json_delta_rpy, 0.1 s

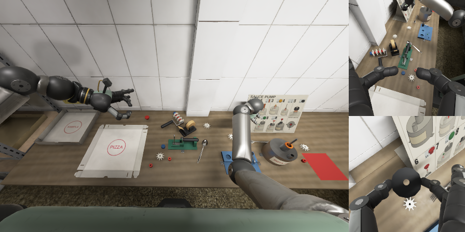R 669 -475 1046, 46 -33 -82, -55 -83 2, 49, tips 0 -35 145, 23 85 142, 0 32 146, -23 85 142. L 482 192 1289, 18 -79 -58, -98 -22 0, 29, tips 0 25 129, 23 -101 130, 0 -22 131, -23 -103 129. Base. Camera 133 2 1652, 65 1 -76, 1 -100 0

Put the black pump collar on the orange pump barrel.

{"right": {"position": {"x": -15.0, "y": -14.4, "z": 8.0}, "rotation": {"roll": 0.0, "pitch": -0.2, "yaw": -1.5}, "grip": 0.27, "index": {"index_x": 0.0, "index_y": 1.3, "index_z": -1.2}, "ring": {"ring_x": 0.0, "ring_y": 1.3, "ring_z": -1.2}}, "left": {"grip": 0.24}}
